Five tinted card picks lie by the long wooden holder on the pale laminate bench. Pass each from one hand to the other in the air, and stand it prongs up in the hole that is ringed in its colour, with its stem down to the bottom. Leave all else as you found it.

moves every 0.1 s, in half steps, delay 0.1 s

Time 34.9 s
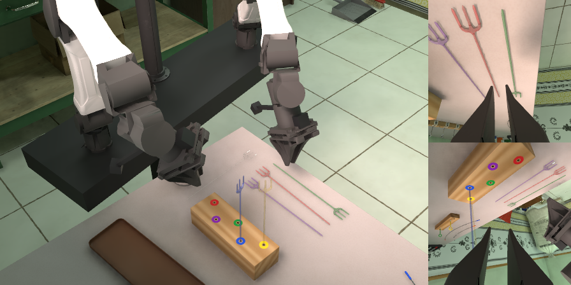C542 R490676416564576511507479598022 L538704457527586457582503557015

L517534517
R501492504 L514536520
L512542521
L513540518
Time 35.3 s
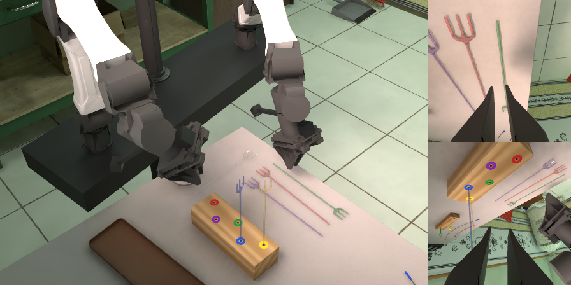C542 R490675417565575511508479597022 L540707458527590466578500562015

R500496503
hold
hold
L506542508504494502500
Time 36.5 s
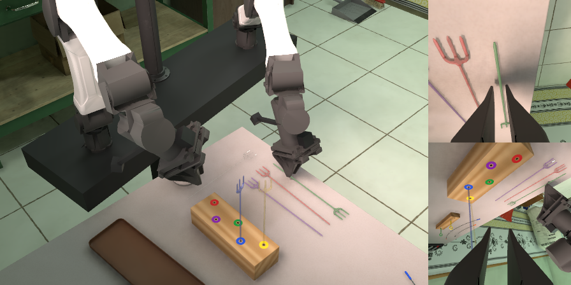C542 R490675417565575510509479597022 L539716459526591468578499563015

L503552510
hold
hold
L503552510505496503485
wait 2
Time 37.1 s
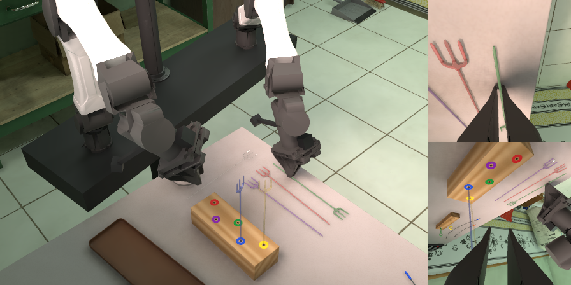C542 R490675417565575510509479597022 L539717460526591468578499563002

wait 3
R513490497495512497500 L502506509501496504500
R528488493495522494500 L504460502497496503500
R544486500495528491500 L503416479486502496500
R559486508494532490500 L501380457474508488500
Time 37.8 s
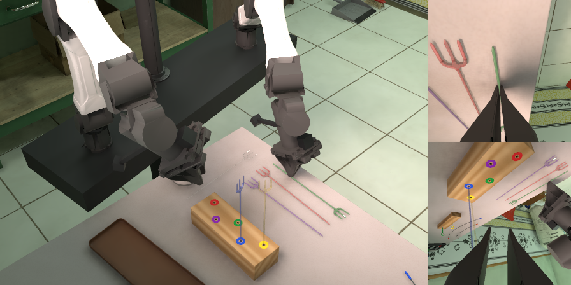C542 R491676417566575508512479597022 L540716459526591468578499563002

R570486515495532488500 L498366444461512481500
R576488520494534487500 L493360433445514475500
R581488519496536485500 L490368432437516472500
R581490519497536487500 L482396444437518469500
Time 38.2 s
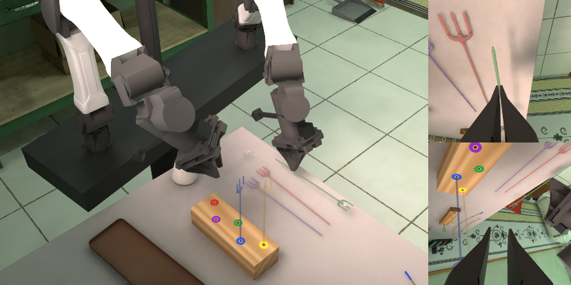C542 R500675420569573502520479596022 L540706456530586458580502560002

R582504520499538490500 L480422451440518469500
R583518522502538493500 L481434456440516469500
R582522523502538493500 L484432456439514470500
R580520521502538493500 L486418452436514470500
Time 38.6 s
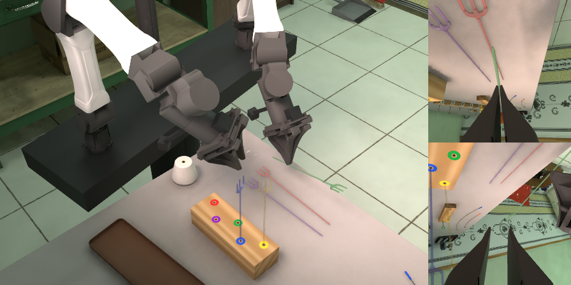C542 R511676425571570494530478593022 L536700453534572439585505553002

R585506515500538487500 L485402448430514470500
R590494511497536484500 L484394446427516469500
R588490512497534484500 L481396453430516470500
R584494516498532486500 L481410461434514471500
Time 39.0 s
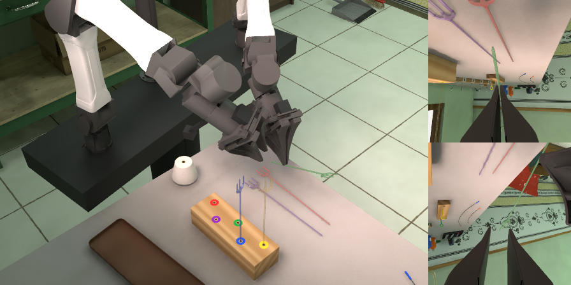C542 R522676430573567485540476589022 L533697450536553423589507546002

R577498517500528487500 L477450472448516476500
R567498514501524489500 L473490483462516480500
R555492506499520490500 L477504491473514483500
R543486498 L481512493481512487500
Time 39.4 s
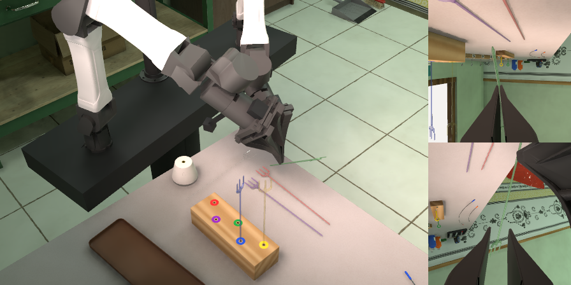C542 R530677435573565480546474585022 L531694448534534412592507539002

R533484493 L485518497
hold
hold
hold
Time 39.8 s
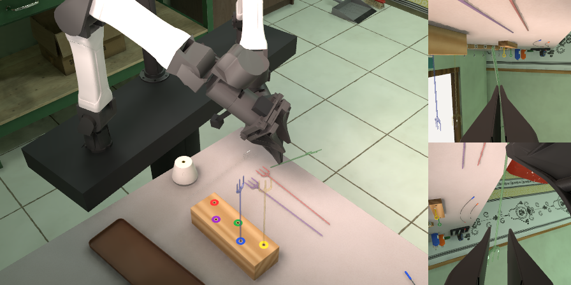C542 R533676435574563476549473583022 L530693448533527410593506536002

R525496492503504495500
R532500491508502494500 L487524503
R542510488
R551520483508502494500
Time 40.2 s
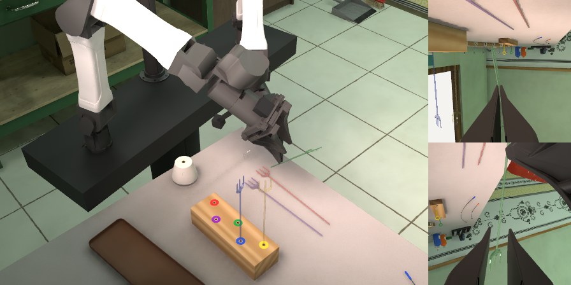C542 R534677435573564476550472582022 L530692447533525409593506536002

R557526487505502496500
R556526489503502497500
R549518490500502497500
R540508492
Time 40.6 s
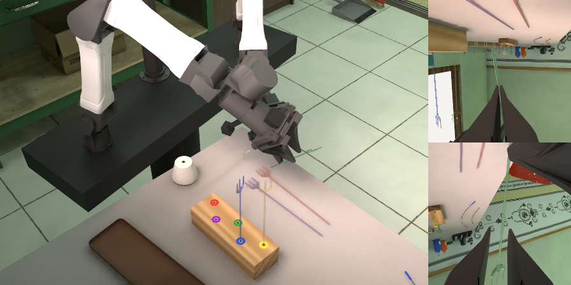C542 R539682433572565477551471581022 L530692447533525409593506536002

R532498494
hold
hold
hold
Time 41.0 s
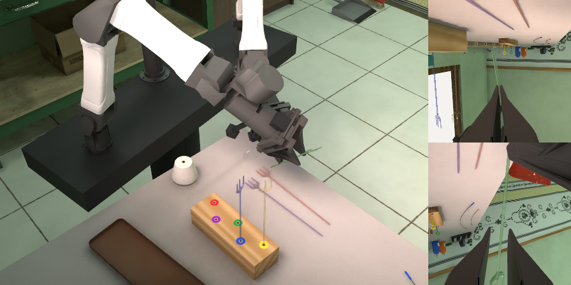C542 R541682433572565477551471581022 L530692447533525409593506536002

R520496496499502496478
hold
hold
hold
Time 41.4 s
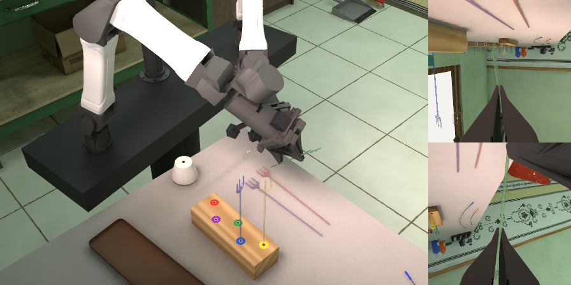C542 R541682433573565477551471581002 L530692447533525409593506536002

hold
hold
L487526503504506499513
hold
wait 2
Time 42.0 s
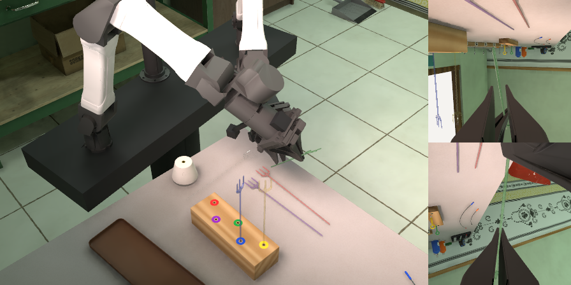C542 R541682433573565477551471581002 L530692447533526409593506536015

R522494492498500494500 L488518510506502501500
R526490484494496492500 L487506522505500503500
R521478475487494487500 L487500534511502507500
R507462465479492481500 L487500547519506510500
R484448453467492476500 L492480540523510515500
R451436439456496472500 L500448518520514517500
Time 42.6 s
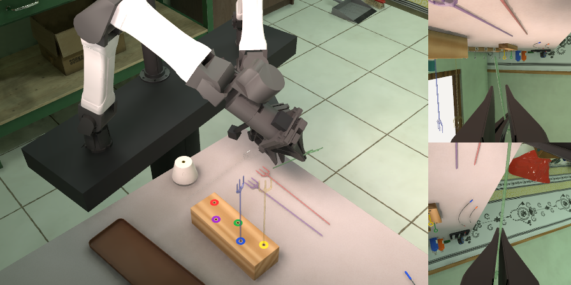C542 R542682431574563476550472582002 L530695450533530410593505536015

R419424435447498468500 L508450501522514520500
R411402437442494462500 L519482489532514523500
R416386437438492458500 L527502485536514522500
R422384438436490455500 L529516491542518519500
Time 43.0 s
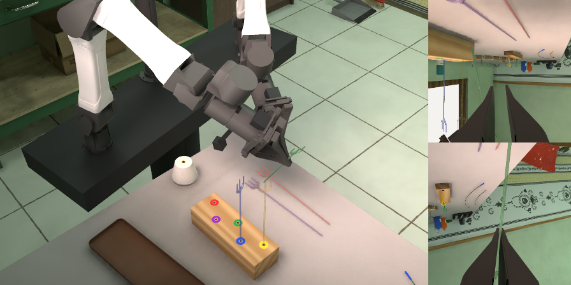C542 R532679424578552467548482586002 L531690451526539412595507531015

R424398441436492457500 L524532498547520518500
R424418446435494460500 L521546506552520519500
R432458456443496469500 L521550509554520520500
R449502467456496482500 L519542510551520520500
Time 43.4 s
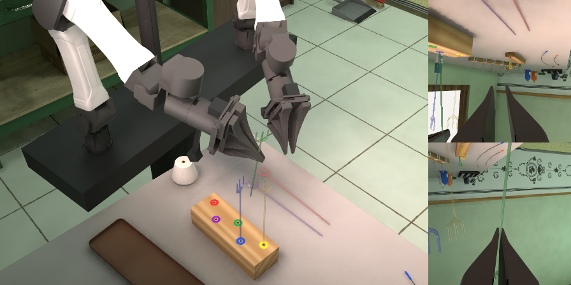C542 R519667415585529456547496588002 L536685446518550415596511527015

R466528479468498490500 L521530503544518518500
R480530485478500495500 L522518495537516516500
R490524488485502497500 L520516493529512512500
R492516491 L516518497
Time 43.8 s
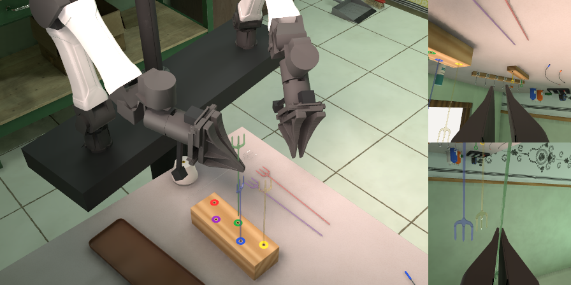C542 R512670411586517452548506588002 L540685443509563423596514523015

L508524506519508507500
L503530513
R494506492
hold
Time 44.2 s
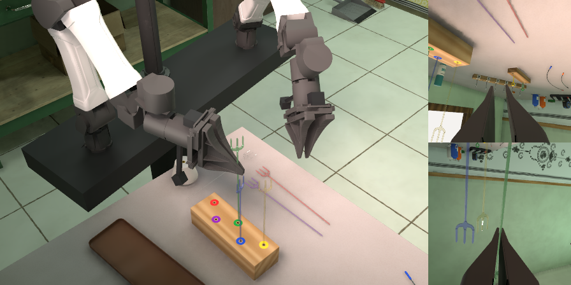C542 R512671411586514451548509587002 L542683441506567426596516522015

hold
R492504499498500504500 L505522503
R493496504
R493492504
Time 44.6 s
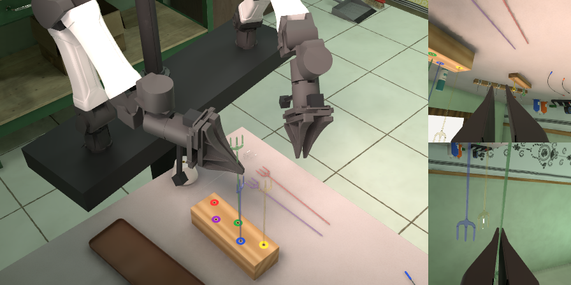C542 R512670410586513451548509587002 L541685442504569428596516521015

hold
R494490502497500503500
R496490501
hold
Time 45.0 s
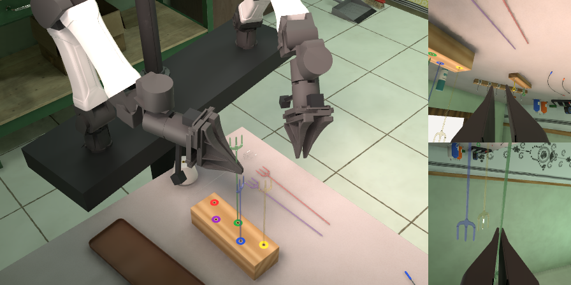C542 R511671411586515451548509587002 L541685442504569428596516521015

hold
R497516500502500506500
R497538497506500510500
R497552497507500512500
R499562496509500514500
R502556496
R503548495505500509500
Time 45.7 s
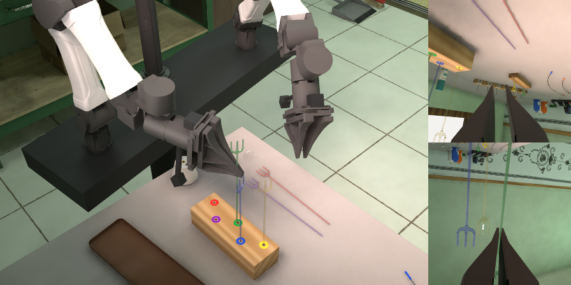C542 R511673411586516451548509587002 L541685442504569428596516521015

hold
hold
hold
hold
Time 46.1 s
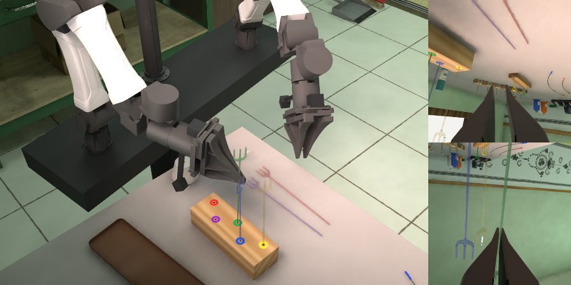C542 R512677410586519452547508588002 L541685442504569428596516521015

R497518497498500501500 L499540511512488498500
R497522497497500500500 L490560522519474497500
R497532497 L473586533526458494500
R496538501496500498500 L452610545532446491500
R494542502499502496500 L423632554536442490500
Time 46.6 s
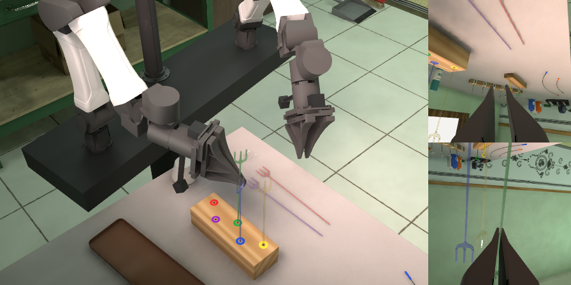C542 R512678410586519452547508588002 L542686442510570429595515527015

R493542504502502496500 L407638557538442489500
R494538508502500496500 L414626546534444487500
R495536509503498497500 L430608535528446487500
R495530509 L455584522521452488500
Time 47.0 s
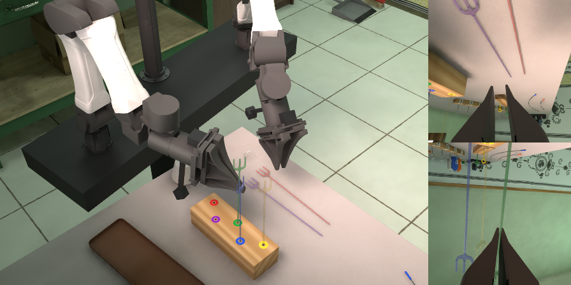C542 R512683410586518452548508588002 L528698446525577442588507547015

L474554503511458488500
R495526509 L488530495
R495524509 L499520496504476492500
R497520505 L504530505
